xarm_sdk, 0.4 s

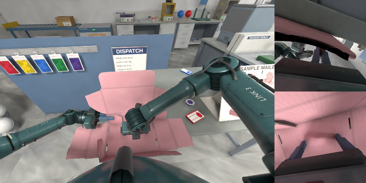R 358 -26 817, 26 0 -97, -1 -100 0, 100. L 434 91 859, -5 -100 -6, 100 -5 -8, 7. Base. Head -6 42. Camera 111 -9 1318, 74 -8 -67, -11 -99 0
right.set_servo_cartesian([358.0, -25.6, 816.8, 180.0, -15.1, -0.8])
right.set_gripper_position(771)
left.set_servo_cartesian([433.7, 91.0, 858.8, -124.2, 84.3, 142.8])
left.set_gripper_position(54)
base.move(0.0, 0.0, 0.0)
head.move(-6.1, 42.1)

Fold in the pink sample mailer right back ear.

right.set_servo_cartesian([356.4, -29.8, 831.0, 180.8, -13.9, -2.5])
right.set_gripper_position(462)
left.set_servo_cartesian([431.9, 92.2, 853.8, -122.1, 83.7, 144.5])
left.set_gripper_position(34)
base.move(0.1, -0.1, 0.0)
